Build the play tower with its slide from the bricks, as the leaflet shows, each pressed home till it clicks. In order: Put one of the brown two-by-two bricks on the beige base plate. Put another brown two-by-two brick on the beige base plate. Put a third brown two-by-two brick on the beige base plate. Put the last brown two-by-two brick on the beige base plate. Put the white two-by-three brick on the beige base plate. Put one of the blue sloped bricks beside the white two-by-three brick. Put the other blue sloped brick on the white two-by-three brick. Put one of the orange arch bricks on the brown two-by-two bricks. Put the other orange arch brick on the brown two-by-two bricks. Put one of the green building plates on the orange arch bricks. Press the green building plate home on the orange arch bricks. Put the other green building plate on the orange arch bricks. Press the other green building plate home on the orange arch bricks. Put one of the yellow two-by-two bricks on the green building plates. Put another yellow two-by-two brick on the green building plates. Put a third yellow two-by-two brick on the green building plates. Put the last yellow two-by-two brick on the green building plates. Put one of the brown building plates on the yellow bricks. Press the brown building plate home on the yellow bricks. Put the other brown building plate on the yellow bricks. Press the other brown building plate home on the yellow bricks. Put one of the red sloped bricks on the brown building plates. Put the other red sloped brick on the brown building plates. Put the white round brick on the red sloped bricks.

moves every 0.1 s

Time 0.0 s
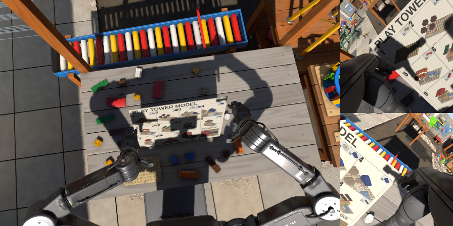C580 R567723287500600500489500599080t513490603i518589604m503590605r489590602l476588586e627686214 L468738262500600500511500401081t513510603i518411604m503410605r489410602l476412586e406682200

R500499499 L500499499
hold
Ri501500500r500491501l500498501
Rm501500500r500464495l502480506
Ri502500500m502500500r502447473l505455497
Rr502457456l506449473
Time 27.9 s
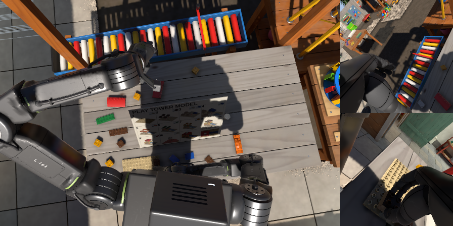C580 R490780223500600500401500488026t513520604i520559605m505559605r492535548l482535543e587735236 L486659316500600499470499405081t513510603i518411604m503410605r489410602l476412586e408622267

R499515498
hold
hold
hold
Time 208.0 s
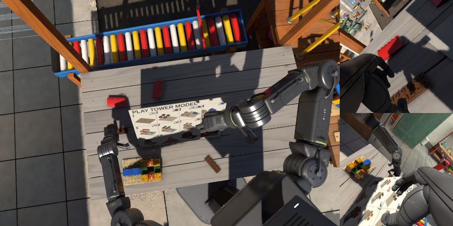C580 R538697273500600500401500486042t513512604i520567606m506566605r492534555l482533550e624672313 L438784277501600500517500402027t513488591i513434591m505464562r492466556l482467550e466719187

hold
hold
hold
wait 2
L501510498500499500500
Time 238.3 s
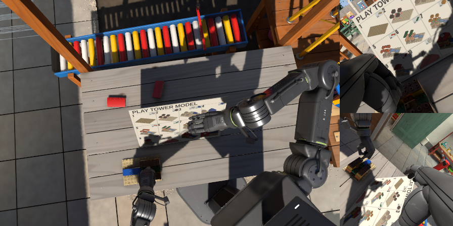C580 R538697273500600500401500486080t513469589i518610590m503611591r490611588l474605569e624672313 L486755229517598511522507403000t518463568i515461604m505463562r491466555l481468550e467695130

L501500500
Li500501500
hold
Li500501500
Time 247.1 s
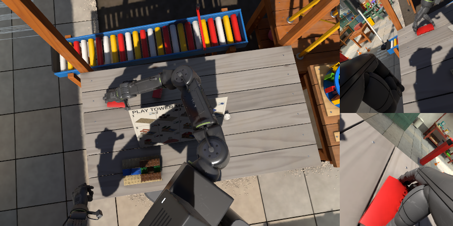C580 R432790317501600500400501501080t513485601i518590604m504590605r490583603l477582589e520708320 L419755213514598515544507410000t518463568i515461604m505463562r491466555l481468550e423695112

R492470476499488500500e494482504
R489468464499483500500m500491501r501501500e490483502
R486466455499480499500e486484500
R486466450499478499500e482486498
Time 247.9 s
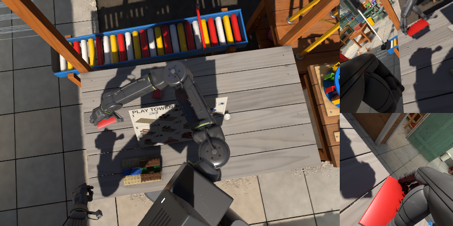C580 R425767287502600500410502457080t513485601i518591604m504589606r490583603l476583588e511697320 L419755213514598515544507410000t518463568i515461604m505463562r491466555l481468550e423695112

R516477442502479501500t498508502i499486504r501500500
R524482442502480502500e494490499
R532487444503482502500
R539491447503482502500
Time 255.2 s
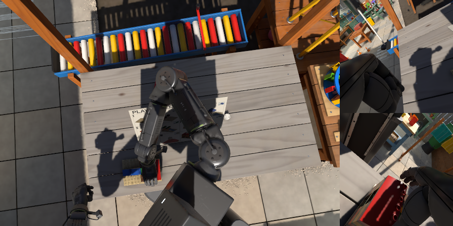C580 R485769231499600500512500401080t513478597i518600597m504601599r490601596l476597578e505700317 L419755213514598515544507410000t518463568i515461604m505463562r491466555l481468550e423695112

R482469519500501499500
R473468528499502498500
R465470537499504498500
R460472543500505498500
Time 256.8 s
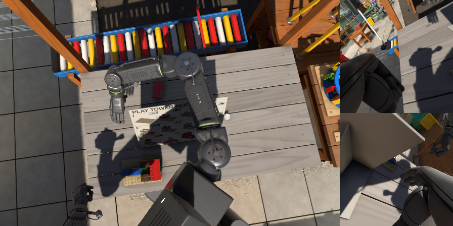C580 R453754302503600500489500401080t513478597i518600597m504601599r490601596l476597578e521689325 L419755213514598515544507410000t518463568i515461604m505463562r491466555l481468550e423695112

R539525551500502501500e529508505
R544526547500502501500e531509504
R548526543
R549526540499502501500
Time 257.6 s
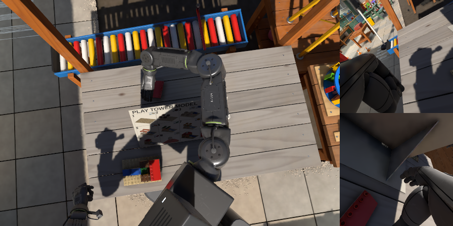C580 R482772330500600498484498401080t513478597i518600597m504601599r490601596l476597578e542696326 L419755213514598515544507410000t518463568i515461604m505463562r491466555l481468550e423695112

R526525514
R520521509502501500500
R513514505
hold
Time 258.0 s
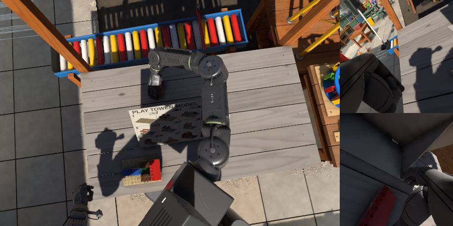C580 R490780334500600500483500401080t513478597i518600597m504601599r490601596l476597578e544698326 L419755213514598515544507410000t518463568i515461604m505463562r491466555l481468550e423695112

hold
hold
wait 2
R500510499500501500500
R499520498
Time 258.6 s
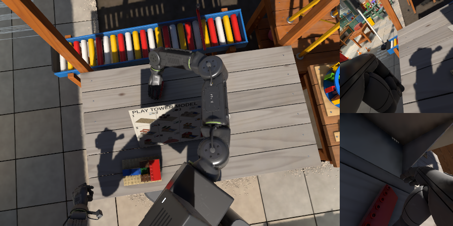C580 R490782334500600500482500402080t513478597i518600597m504601599r490601596l476597578e544699326 L419755213514598515544507410000t518463568i515461604m505463562r491466555l481468550e423695112

R499525498
R499523499
R500516499
R501510499
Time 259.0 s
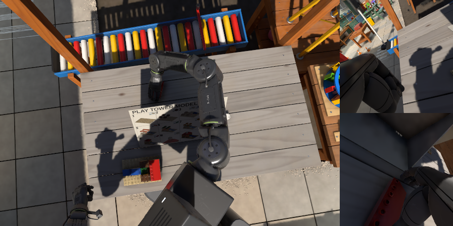C580 R489790334500600500482500402080t513478597i518600597m504601599r490601596l476597578e540703325 L419755213514598515544507410000t518463568i515461604m505463562r491466555l481468550e423695112

R501505499
hold
hold
Rt500502501i500499501m500496502r500497502l500498502
Rt500505503i500497503m500494504r500495503l500496504
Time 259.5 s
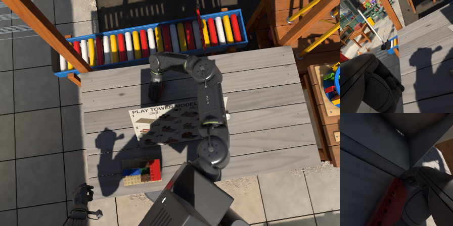C580 R489791334500600500482500402080t513479597i518600597m504600599r490600596l476597578e540704324 L419755213514598515544507410000t518463568i515461604m505463562r491466555l481468550e423695112

Ri500496503r500495503
Ri500494503m500495503r500495503l500495504
Rt500502501i500493504m500494503r500496503
Rm500494502r500496503l500494504
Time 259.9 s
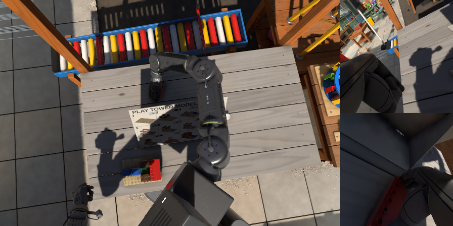C580 R489791334500600500482500402080t513483600i517594601m504593604r490594600l476592583e540704324 L419755213514598515544507410000t518463568i515461604m505463562r491466555l481468550e423695112

Rt500502501i500495503m500494501r500495502l500495504
Rt500499499i500498501m500499500r500493501
Rt500506502i500495502m500499500l500496502
Rt500513504i500491503m500498501
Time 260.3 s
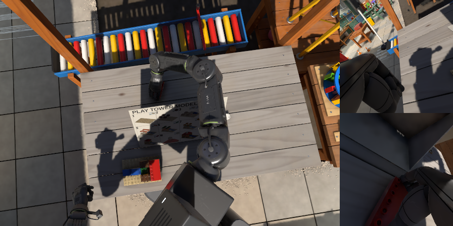C580 R489791334500600500482500402080t513483600i517593603m504590605r490588602l477586587e540704324 L419755213514598515544507410000t518463568i515461604m505463562r491466555l481468550e423695112

Rt500518505i500489503m500495501r500497501
hold
Rm500494501r500496501
Rt499515503
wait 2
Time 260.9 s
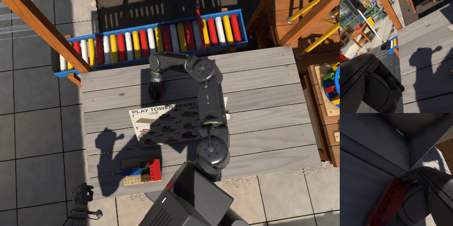C580 R489790334500600500482500402080t513486601i518591603m504590605r489588602l477582589e540704324 L419755213514598515544507410000t518463568i515461604m505463562r491466555l481468550e423695112

R496488496
R489476492e502486503
R478466483e498482505
R468464475500499499500t498513503m499492501
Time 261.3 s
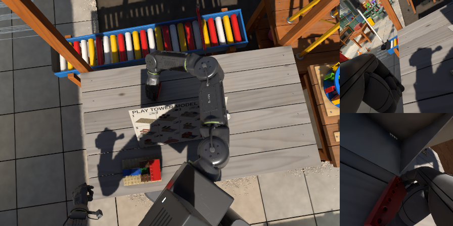C580 R484782330500600500482500402080t513487602i518592603m504590605r489586602l477582589e541700325 L419755213514598514544507410000t518463568i515461604m505463562r491466555l481468550e423695112

R460465468500498499500
R456465464500497499500
R455466461499496499500
R455467460499496499500e468490499
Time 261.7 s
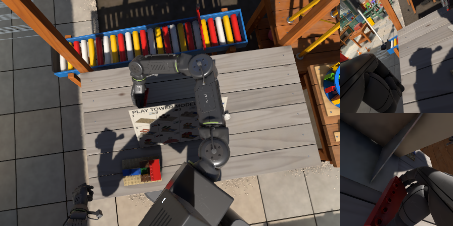C580 R468770318502600500486501401080t512486601i518592603m504590605r489586602l477582589e534696326 L419755213514598515544507410000t518463568i515461604m505463562r491466555l481468550e423695112

R456467458499495499500e464487498
R459467456499495499500
R463467452500494499500
R469468449500493500500
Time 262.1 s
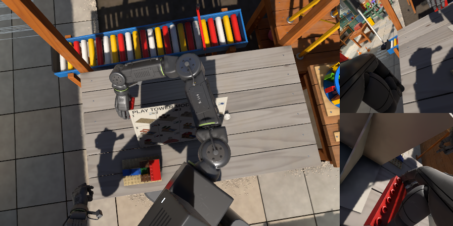C580 R454759302504600501493501400080t512486602i518592603m504590605r489586602l477583588e522692325 L419755213514598515544507410000t518463568i515461604m505463562r491466555l481468550e423695112

R477469445500492500500e473486494
R485470442500492501500
R496475438500492501500
R505480435499492502500
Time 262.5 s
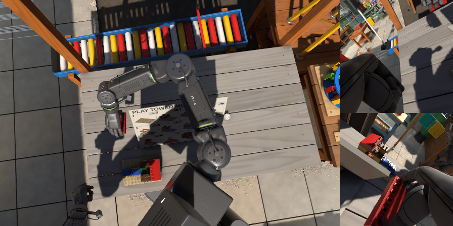C580 R449749280503600502503502400080t512486602i518592603m504590605r489586602l477583588e513687323 L419755213514598515544507410000t518463568i515461604m505463562r491466555l481468550e423696112

R514488435499493502500e489494496
R521496436499494502500e489494496
R526505438499495502500
R530513440
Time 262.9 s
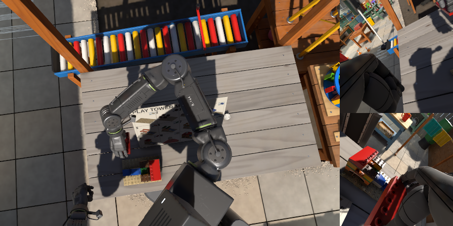C580 R456748258501600502510502401080t512486602i518592603m504590605r489586602l477583588e509684321 L419755212514598515544507410000t518463568i515461604m505463562r491466555l481468550e423695112

R533518442498498501500
R534522444498498501500e483508492
R534524448
R532524453
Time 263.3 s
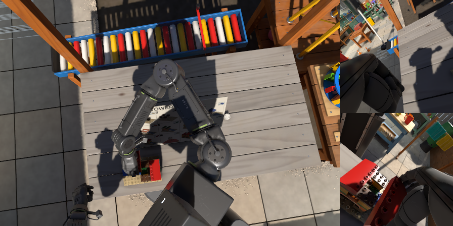C580 R466755240500600501512501401080t512486602i518592603m504590605r489586602l477583588e503687318 L419755213514598515544507410000t518463568i515461604m505463562r491466555l481468550e423695112

R528525460t499512503i499489504r502498500
R523526469
R515526481
R508524492
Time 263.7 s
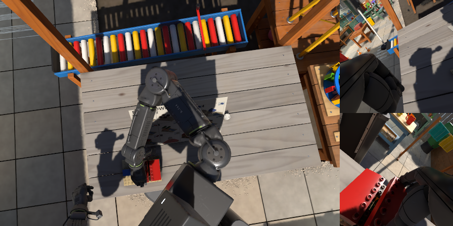C580 R474765228500600501512501401080t512485601i517592603m504589605r490584602l477583588e497693314 L419755212514598515544507410000t518463568i515461604m505463562r491466555l481468550e423695112

R503516498499500500500
Rm500494500r500500501
hold
hold
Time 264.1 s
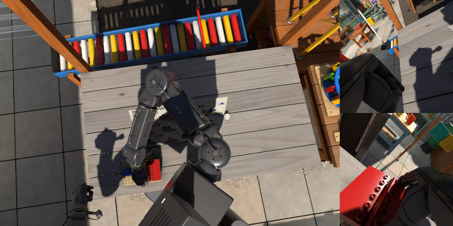C580 R475768228500600500512500401080t512485601i517592603m504589605r490585603l477583588e496696313 L419755213514598515544507410000t518463568i515461604m505463562r491466555l481468550e423695112

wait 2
R501500501
Rt499513502i500489503r500501500
hold
R501499501
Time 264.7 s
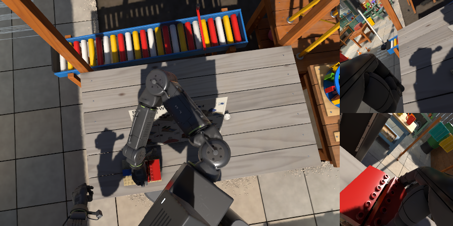C580 R475768228500600500512500401080t512486602i518593603m504590605r490585603l477583588e497696313 L419755212514598515544507410000t518463568i515461604m505463562r491466555l481468550e423695112

hold
hold
hold
R504500501499499501500t499511502i499487504m500492501
R507501502
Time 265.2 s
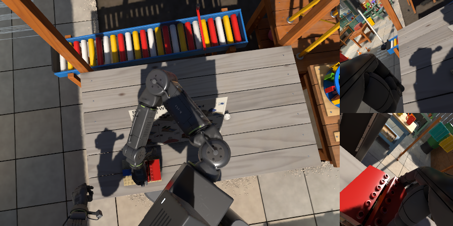C580 R475768228500600499513500401080t512486601i518592603m504590605r490585603l477583588e497696314 L419755212514598515544507410000t518463568i515461604m505463562r491466555l481468550e423695112

R506502502499499501500
R504502501
R502502500
R502503500
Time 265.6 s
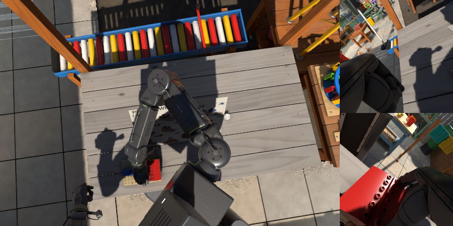C580 R476769229499600499513499401080t512486601i517592603m504589605r490585603l477583588e498696314 L419755212514598515544507410000t518463568i515461604m505463562r491466555l481468550e423695112

R501504500
R501504500
R501503500
hold
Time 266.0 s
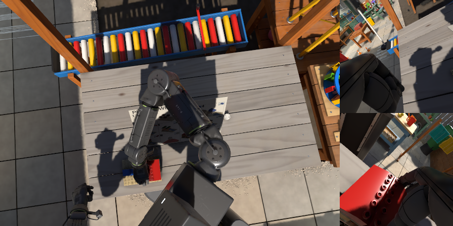C580 R476770229499600498514498401080t512485601i517592603m504589605r490585603l477583588e498697314 L419755213514598515544507410000t518463568i515461604m505463562r491466555l481468550e423695112

hold
R502501500t500512503i500489503m500494501
R502500500501501500500
hold
R501500500
